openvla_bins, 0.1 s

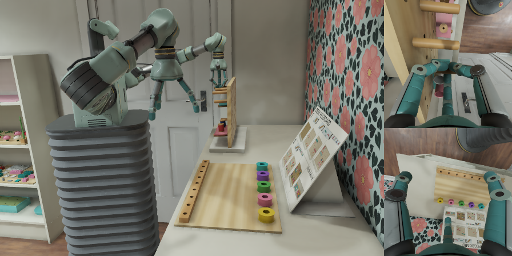R -69 -55 893, 5 96 27, 50 -25 83, 142, tips 0 -82 147, 71 41 147, -71 41 147. L 149 -227 1633, 5 96 26, -92 15 -35, 11, tips 0 10 144, 9 -3 143, -17 -11 148. Base. Camera 530, -5 -96 -26

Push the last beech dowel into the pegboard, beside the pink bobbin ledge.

128 128 128 128 128 128 255 128 128 128 128 128 128 128 128 128 128 128 128 128 128 128 0 128 128 128 128 128 128 128 128 128 128 128 128
